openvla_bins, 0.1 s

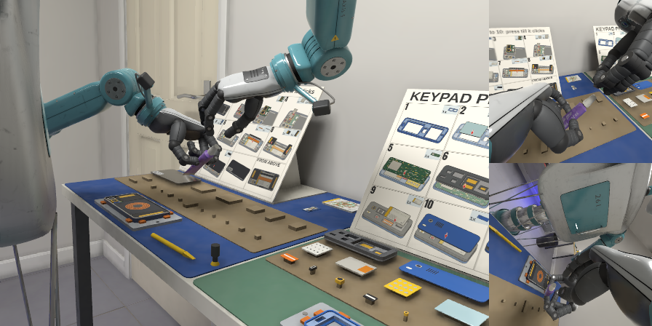R -43 -61 694, -42 67 62, -90 -23 -36, 20, tips 15 29 124, 24 64 125, 7 64 125. L -80 8 747, 36 88 -32, -76 7 -65, 6, tips 19 -32 106, 19 -61 108, 6 -45 63. Base. Camera 252, 4 -98 -19

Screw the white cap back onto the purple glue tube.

127 129 129 129 125 125 54 128 128 128 128 128 128 128 128 128 128 128 128 121 131 121 0 128 128 128 128 128 128 128 128 128 128 128 128
